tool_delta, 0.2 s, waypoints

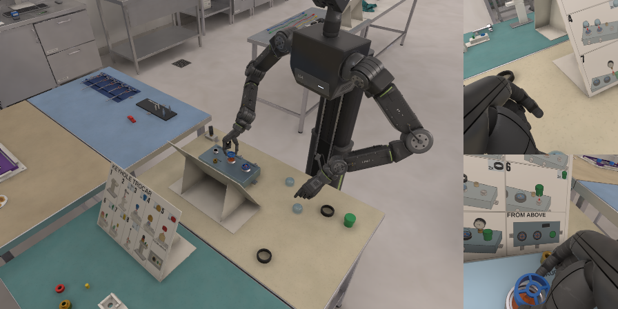R -26 1056 1266, 7 90 -43, -99 0 -16, 23, tips 13 13 104, 12 60 105, 5 37 57, -8 34 52, -18 34 46. L 271 1039 978, -33 88 33, 70 0 71, 32, tips 12 -9 105, 12 -69 105, 6 -37 62, -8 -34 55, -18 -33 50. Base. Camera 1154, -1 64 76, 100 2 0

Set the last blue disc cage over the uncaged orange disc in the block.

R501501502500500500485t500505500i501494499m500500501r500500500l500500500 L500500500500500500501t500500500i500500500m500500500r500500499l500500500 B500500500
